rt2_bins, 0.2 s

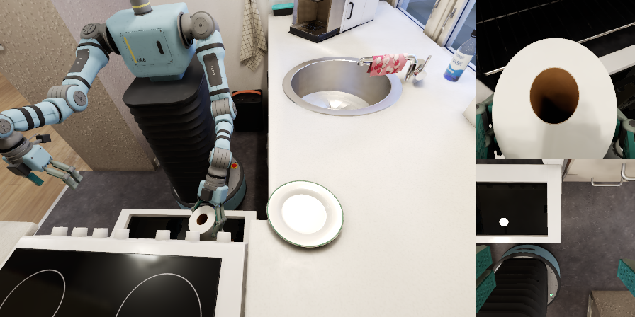R 553 -213 916, 0 0 -100, 0 -100 0, 120. L 591 219 734, 64 -27 -72, -39 -92 0, 81. Camera 914 443 1419, -66 -15 -73, -9 99 -12

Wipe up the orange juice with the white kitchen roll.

0 128 128 128 128 128 128 0 128 140 128 127 127 134 96
